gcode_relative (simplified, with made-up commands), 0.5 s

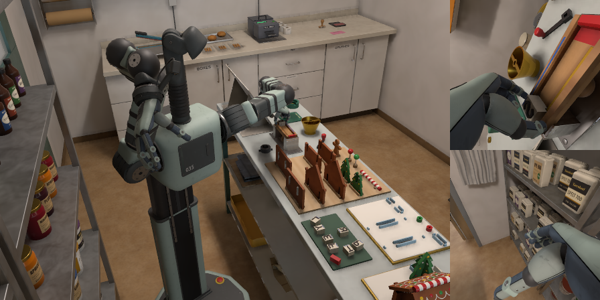R 482 -285 624, 60 29 -74, 26 -95 -16, 81, tips 13 -10 103, 18 89 104, 3 90 105, -11 90 102. L -151 714 82, -23 11 -97, -40 -92 -1, 29, tips 12 -10 104, 12 -67 105, 5 -36 62, -8 -33 55. Base. Camera 1103 -620 1048, -68 52 -53, 63 77 -6

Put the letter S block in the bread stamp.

T1 G91 G1 X-0.3 Y0.0 Z0.1
T2 G91 G1 X0.4 Y-0.4 Z14.2 A0.0 B0.0 C0.0 S11.7
T2 M100 (thumb) 0.2 -8.9 -1.0
T2 M100 (index) 0.6 8.5 -1.1
T2 M100 (middle) 0.0 -0.1 -5.6
T2 M100 (ring) 0.0 -0.3 -3.4
